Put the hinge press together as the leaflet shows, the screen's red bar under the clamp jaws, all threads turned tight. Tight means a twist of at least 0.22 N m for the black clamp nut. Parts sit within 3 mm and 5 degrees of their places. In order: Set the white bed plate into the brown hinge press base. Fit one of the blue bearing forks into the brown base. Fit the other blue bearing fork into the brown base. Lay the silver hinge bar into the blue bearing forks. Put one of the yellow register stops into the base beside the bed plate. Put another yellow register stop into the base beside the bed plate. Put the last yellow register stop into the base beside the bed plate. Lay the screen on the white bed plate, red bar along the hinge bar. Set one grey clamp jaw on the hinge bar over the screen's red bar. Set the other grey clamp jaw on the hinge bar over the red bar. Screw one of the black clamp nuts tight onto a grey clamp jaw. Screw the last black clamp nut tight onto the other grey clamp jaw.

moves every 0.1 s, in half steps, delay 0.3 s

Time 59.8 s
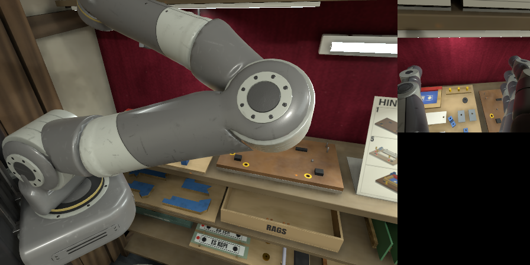C533 R481535441542537583589500455152t500408676i530590678m500590678r470590678e520538319

hold
R509508494496500499500
R520522485489500502500
R534540475481502503500
R548556465473502503500
R557566460468502504500
R564572454465504505500
R566574454462504505500
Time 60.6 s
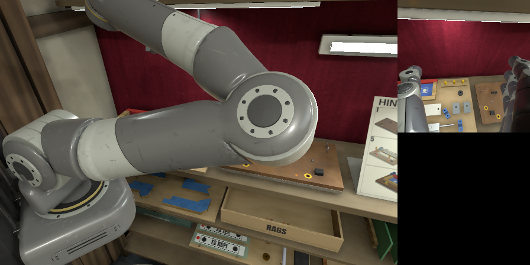C533 R489544436542549576589495454152t500408676i530590678m500590678r470590678e519542311

R565576455462504505500e484500460
R565576455462504505500e485492470
R565576455462504505500e486486475
R561568457465504505500
R553560462469504503500
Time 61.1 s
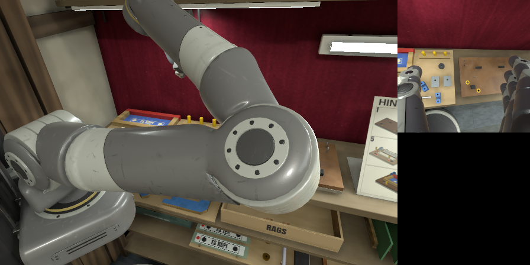C533 R505564424541571557588485455152t500408676i530590678m500590678r470590678e516544301

R539548471477502501500
R528532481484502501500
R517516490490502500500
R505506496
hold
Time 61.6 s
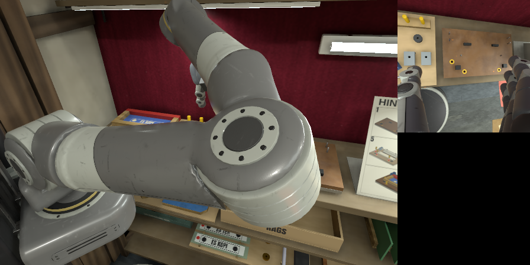C533 R520581413539586533588476459152t500408676i530590678m500590678r470590678e512540295

hold
hold
R500504500
R500514500e502518501
R500528500e502532501
R500540500e502540501
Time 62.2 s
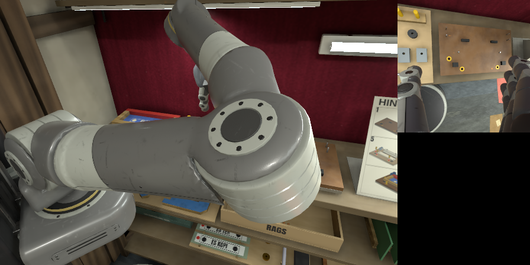C533 R521582413540586531588475459152t500408676i530590678m500590678r470590678e512539296

R500546500e502540501
R500542500e500538500
R500536500e500536500
R500534500e500534500
R500534500e499532502
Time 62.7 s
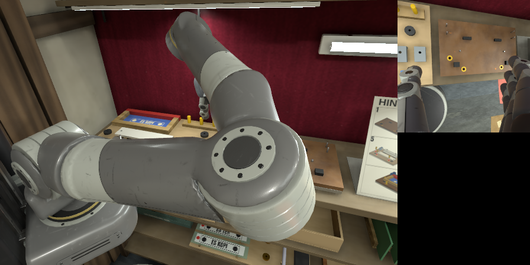C533 R521591413540586531588475459152t500408676i530590678m500590678r470590678e513547296

R500536500e499536502
R500536500e500538500
R500534500e500536500
R500534500e499534502
R498538499e500538500
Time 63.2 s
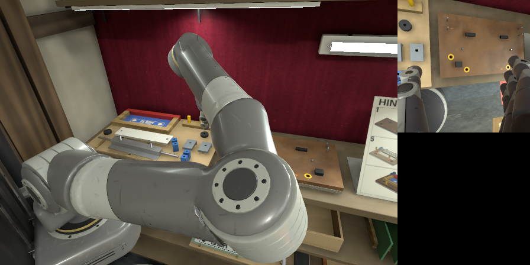C533 R521601413540586531588475459152t500408676i530590678m500590678r470590678e512557296

R500534500e500536500
R500534500e499534502
R500530500e499534502
R500520500e499528502
hold
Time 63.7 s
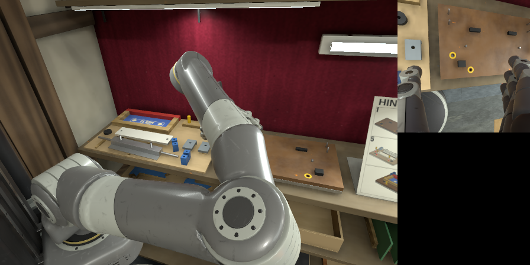C533 R521611413540586531588475459152t500408676i530590678m500590678r470590678e512567296

hold
hold
hold
hold
R487498505500494500500
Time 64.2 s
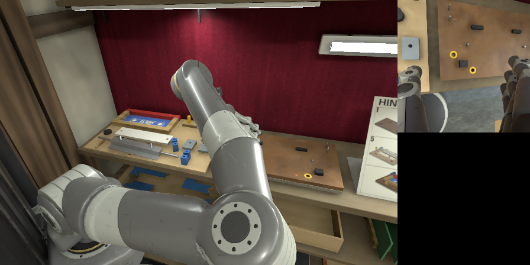C533 R521615413540586531588475459152t500408676i530590678m500590678r470590678e512573296

R472496512500486500500
R460492519500476500500
R450488526502470501500
R437484531500464503500
R425482538500458503500e519518528
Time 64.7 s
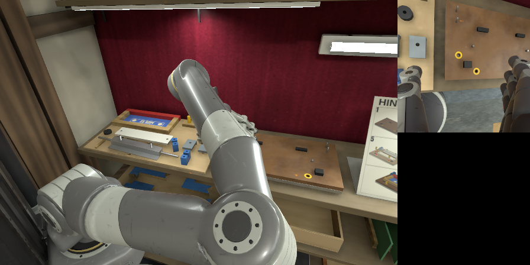C533 R517615415537586534590474466152t500408676i530590678m500590678r470590678e513573296

R415480541503452502500e522526535
R411480543503448502500e524524543
R409480546502446501500e525516552
R408480548500446503500e526514564
R409478546502446504500
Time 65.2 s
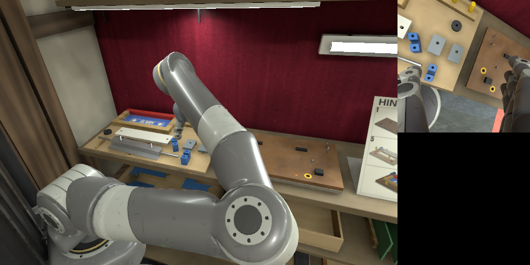C533 R494609426518586547597476508152t500408676i530590678m500590678r470590678e518577306

R409478546502446504500
R408478548502446504500
R408478548502448504500e515508591
R410480549503448502500e510506595
R412480549503448502500e504504596
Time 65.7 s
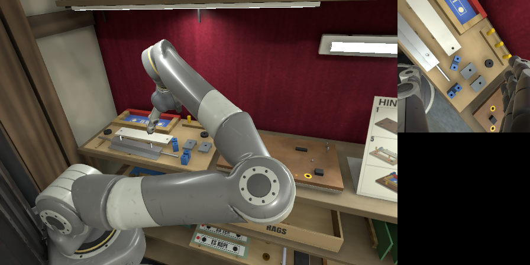C533 R467603439491586550580477555152t500408676i530590678m500590678r470590678e523578326

R419480543502452504500e499502589
R428482537502458504500e493500583
R441486532503466502500e492500568
R453490526502474501500e492502558
R467492519502482501500e493502541
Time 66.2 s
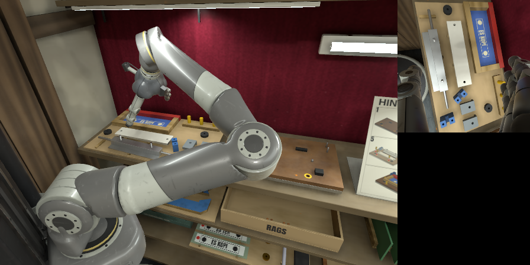C533 R444598451468585542548477585152t500408676i530590678m500590678r470590678e523577351

R478494511502488501500
R489498505
hold
hold
hold
